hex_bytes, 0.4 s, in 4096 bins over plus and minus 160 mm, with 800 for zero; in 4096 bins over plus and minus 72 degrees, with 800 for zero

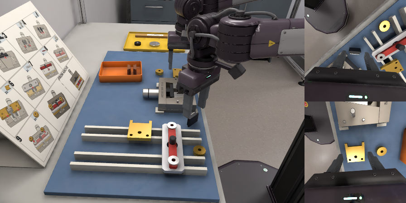R 114 401 777, 0 100 -1, -100 0 4, 70. L 119 382 501, 0 100 0, -72 0 -69, 52. Base. Camera 450, 1 59 81, 100 -2 0

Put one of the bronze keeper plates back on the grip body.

8008008008008008005CD7E68027FB800800800872800800800
